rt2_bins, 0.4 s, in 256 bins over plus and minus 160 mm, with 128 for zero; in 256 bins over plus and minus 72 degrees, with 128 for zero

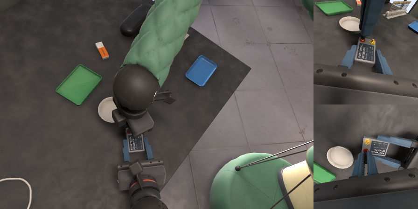R 708 -278 60, 0 0 -100, -30 95 0, 8. L 698 -240 20, -7 -91 -41, -100 7 0, 44. Camera 785 -43 700, -22 -40 -89, -96 22 14

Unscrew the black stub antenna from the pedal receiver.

0 128 128 128 128 128 208 255 128 128 128 128 128 128 175
